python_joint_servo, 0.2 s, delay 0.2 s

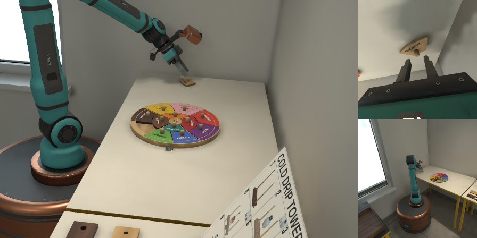R joints -64 -10 132 -48 36 77, 384 443 53, 60 25 -76, -38 93 0, 34. Base. Camera 1132 -1115 687, -39 80 -45, 88 46 6
arm.servo_j([-1.120, -0.177, 2.301, -0.843, 0.626, 1.336])
arm.gripper.move(0.034)
base.move(0.000, 0.000, 0.000)

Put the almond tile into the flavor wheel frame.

arm.servo_j([-1.097, -0.135, 2.312, -0.900, 0.578, 1.388])
